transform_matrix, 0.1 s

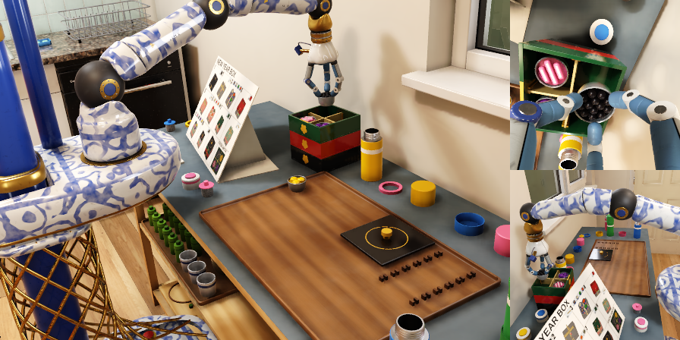R 713 40 207, 6 -1 -100, 97 -22 6, 36, tips 0 -24 146, 23 13 147, -23 13 146. Base. Camera -187 -1277 725, 40 81 -43, 88 -47 -8
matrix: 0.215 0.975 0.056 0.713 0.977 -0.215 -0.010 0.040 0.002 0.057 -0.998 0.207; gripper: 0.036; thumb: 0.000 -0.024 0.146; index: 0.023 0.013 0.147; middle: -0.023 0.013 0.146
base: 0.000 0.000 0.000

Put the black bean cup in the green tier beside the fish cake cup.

matrix: 0.196 0.978 0.064 0.718 0.981 -0.196 -0.012 0.045 0.001 0.065 -0.998 0.204; gripper: 0.021; thumb: 0.000 -0.017 0.143; index: 0.010 0.006 0.141; middle: -0.011 0.006 0.141
